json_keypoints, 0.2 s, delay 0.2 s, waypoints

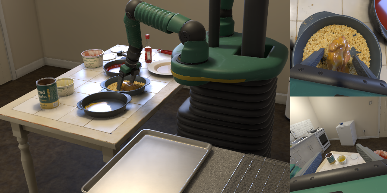R 488 -194 510, 85 47 -24, 46 -88 -8, 110. L 559 -86 27, 36 -9 -93, -26 -97 0, 91. Camera -459 1611 876, 42 -80 -42, -89 -45 -5
{"right": {"points": [385.8, -250.2, 538.7, 457.7, -136.8, 514.5, 518.0, -251.5, 504.5]}, "left": {"points": [516.1, -74.6, 137.9, 545.1, -139.1, 26.3, 573.6, -32.0, 26.8]}}

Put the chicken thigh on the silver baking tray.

{"right": {"points": [384.7, -248.8, 540.8, 456.5, -135.3, 516.6, 516.8, -250.1, 506.7]}, "left": {"points": [515.6, -74.3, 137.5, 544.8, -138.4, 25.8, 573.1, -31.8, 26.4]}}
